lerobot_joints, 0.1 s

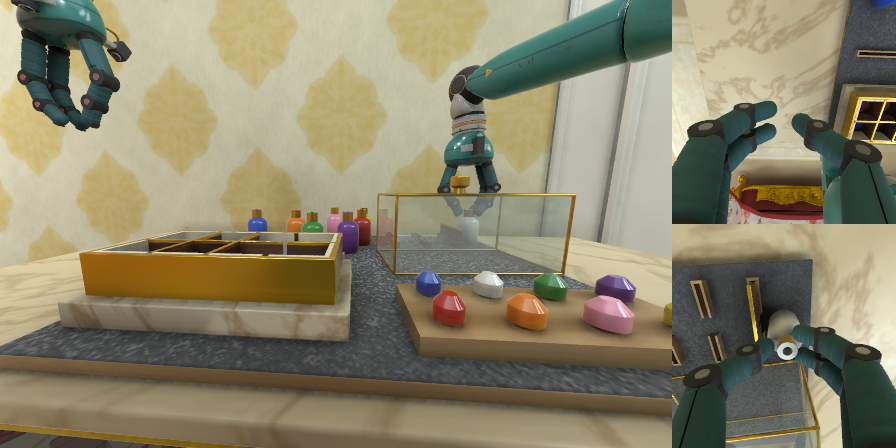R joints 124 51 -83 54 -82 95 -61, 668 -222 886, -1 -5 -100, 1 -100 5, 16, tips 0 -17 146, 12 15 147, -12 17 147. L joints 149 98 -95 99 -67 105 -57, 465 375 1020, 1 -1 -100, -1 -100 1, 13, tips 0 16 146, 12 -14 147, -12 -14 147. Torso joints 337. Base. Head 5 8. Camera 181 8 918, 99 9 -14, 9 -100 0
{"right_j1.pos": 124.5, "right_j2.pos": 51.0, "right_j3.pos": -82.7, "right_j4.pos": 53.6, "right_j5.pos": -81.7, "right_j6.pos": 95.5, "right_j7.pos": -60.9, "right_grip.pos": 13, "right_thumb_x.pos": 0.0, "right_thumb_y.pos": -17.3, "right_thumb_z.pos": 145.6, "right_index_x.pos": 11.5, "right_index_y.pos": 15.4, "right_index_z.pos": 147.0, "right_middle_x.pos": -11.5, "right_middle_y.pos": 17.1, "right_middle_z.pos": 146.6, "left_j1.pos": 149.2, "left_j2.pos": 97.7, "left_j3.pos": -94.7, "left_j4.pos": 99.1, "left_j5.pos": -67.1, "left_j6.pos": 105.4, "left_j7.pos": -57.1, "left_grip.pos": 10, "left_thumb_x.pos": 0.0, "left_thumb_y.pos": 15.7, "left_thumb_z.pos": 145.8, "left_index_x.pos": 11.5, "left_index_y.pos": -14.4, "left_index_z.pos": 146.7, "left_middle_x.pos": -11.5, "left_middle_y.pos": -14.3, "left_middle_z.pos": 146.8, "t1.pos": 337.2, "forward.pos": 0.0, "left.pos": 0.0, "turn_left.pos": 0.0, "pan.pos": 5.0, "tilt.pos": 8.0}

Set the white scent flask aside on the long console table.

{"right_j1.pos": 124.4, "right_j2.pos": 51.0, "right_j3.pos": -82.7, "right_j4.pos": 53.6, "right_j5.pos": -81.7, "right_j6.pos": 95.4, "right_j7.pos": -60.9, "right_grip.pos": 6, "right_thumb_x.pos": 0.0, "right_thumb_y.pos": -12.3, "right_thumb_z.pos": 145.6, "right_index_x.pos": 11.5, "right_index_y.pos": 9.4, "right_index_z.pos": 147.0, "right_middle_x.pos": -11.5, "right_middle_y.pos": 12.1, "right_middle_z.pos": 146.6, "left_j1.pos": 149.2, "left_j2.pos": 97.7, "left_j3.pos": -94.7, "left_j4.pos": 99.1, "left_j5.pos": -67.1, "left_j6.pos": 105.4, "left_j7.pos": -57.1, "left_grip.pos": 10, "left_thumb_x.pos": 0.0, "left_thumb_y.pos": 15.7, "left_thumb_z.pos": 145.9, "left_index_x.pos": 11.5, "left_index_y.pos": -14.5, "left_index_z.pos": 146.7, "left_middle_x.pos": -11.5, "left_middle_y.pos": -14.4, "left_middle_z.pos": 146.7, "t1.pos": 337.2, "forward.pos": 0.0, "left.pos": -0.1, "turn_left.pos": 0.0, "pan.pos": 4.9, "tilt.pos": 8.0}
